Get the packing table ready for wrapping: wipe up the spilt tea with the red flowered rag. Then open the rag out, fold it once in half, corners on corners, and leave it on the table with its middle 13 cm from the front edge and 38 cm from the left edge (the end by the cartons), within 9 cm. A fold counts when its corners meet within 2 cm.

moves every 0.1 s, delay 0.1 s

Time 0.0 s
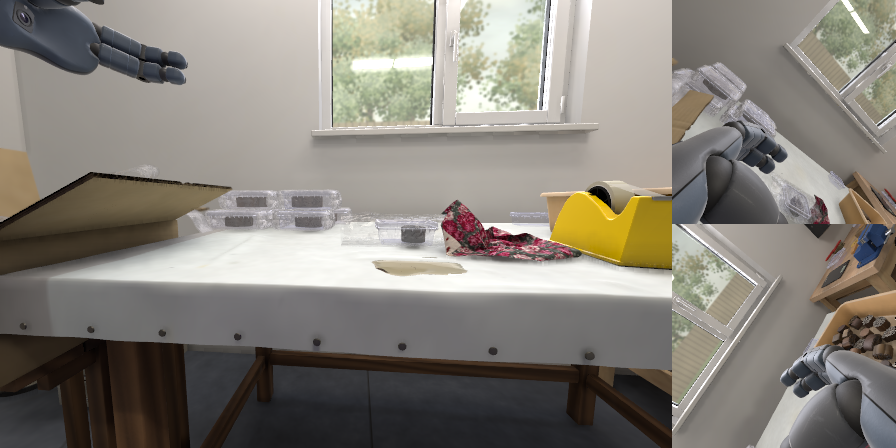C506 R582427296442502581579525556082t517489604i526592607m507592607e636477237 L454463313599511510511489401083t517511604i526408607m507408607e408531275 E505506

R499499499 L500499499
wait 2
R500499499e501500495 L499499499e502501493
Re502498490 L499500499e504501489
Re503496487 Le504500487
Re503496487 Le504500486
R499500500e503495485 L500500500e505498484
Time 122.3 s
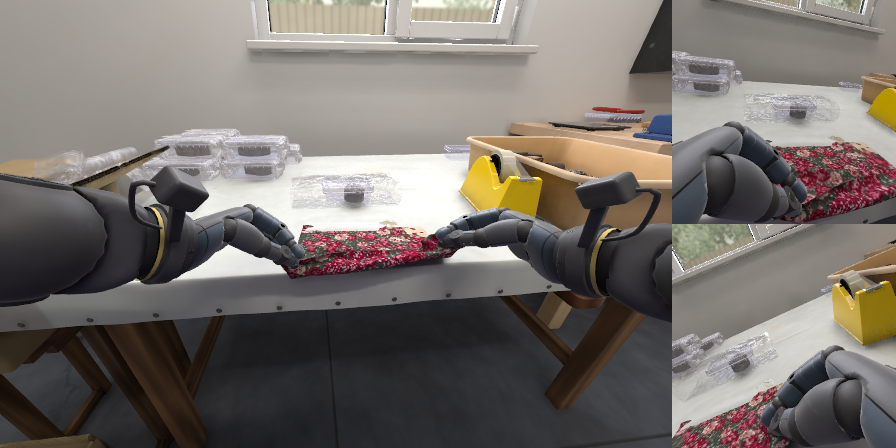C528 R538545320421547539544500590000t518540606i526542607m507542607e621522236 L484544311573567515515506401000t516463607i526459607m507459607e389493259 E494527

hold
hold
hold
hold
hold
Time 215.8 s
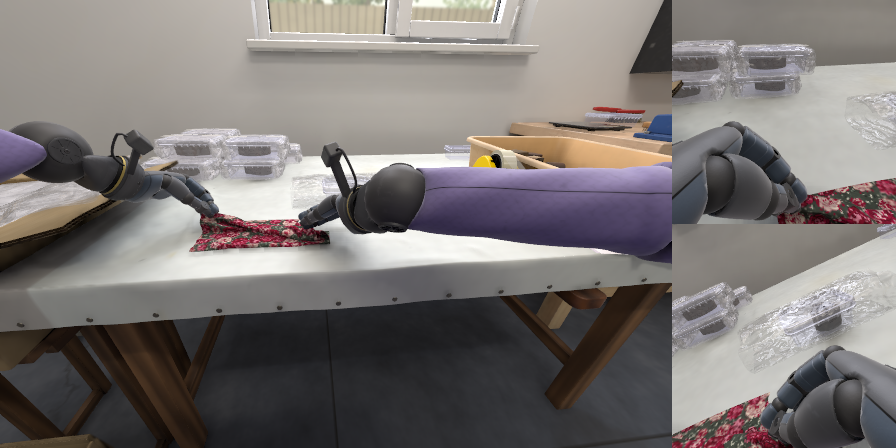C528 R488551347419553524539518590000t517539605i526540607m507540607e579515278 L438548354562578511521497402000t517461606i526458607m507458607e392506256 E494527

R501499500
R501499501
R502498503
R502498505
R503499505
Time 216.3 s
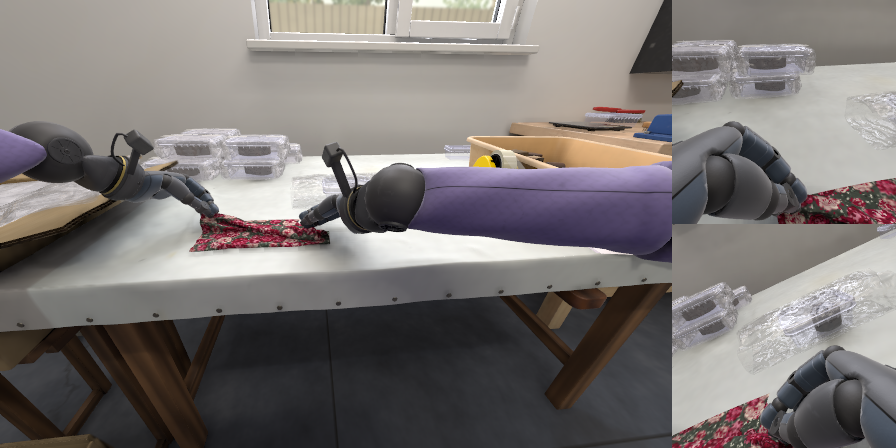C528 R489551349419553524539518590000t517539605i526540607m507540607e578514278 L438548354562578511521497402000t517461606i526458607m507458607e392506256 E494527

R502499505
R502498505
R502498505
R502499504
R502499502
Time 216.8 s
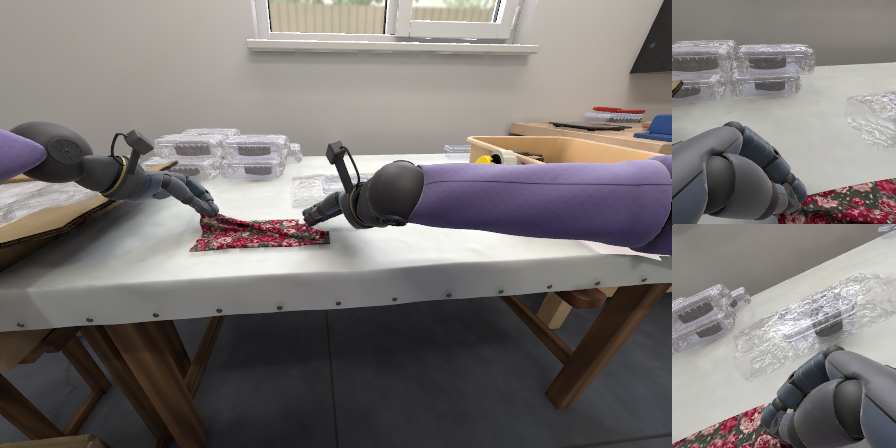C528 R490551352419553524539518590000t517539605i526540607m507540607e578513278 L438548354562578511521497402000t517461606i526458607m507458607e392506256 E494527

hold
hold
hold
hold
hold
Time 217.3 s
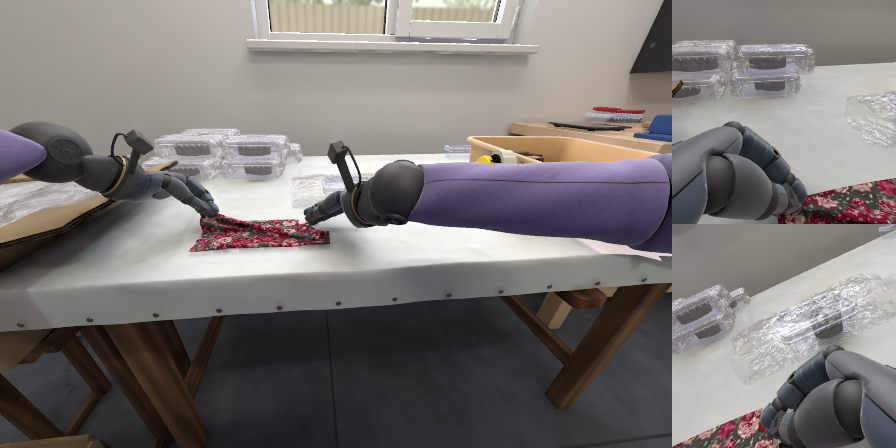C528 R490551353419553524539518590000t517539605i526540607m507540607e578513278 L438548354562578511521497402000t517461606i526458607m507458607e392506256 E494527

hold
hold
hold
R500498499
Re498495503
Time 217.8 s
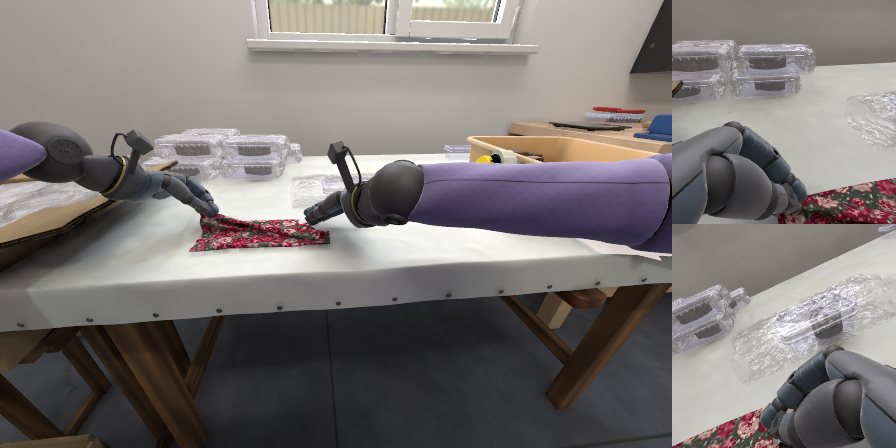C528 R490551352419553524539518590000t517539605i526540607m507540607e578513278 L438548354562578511521497402000t517461606i526458607m507458607e392506256 E494527

hold
hold
hold
hold
hold
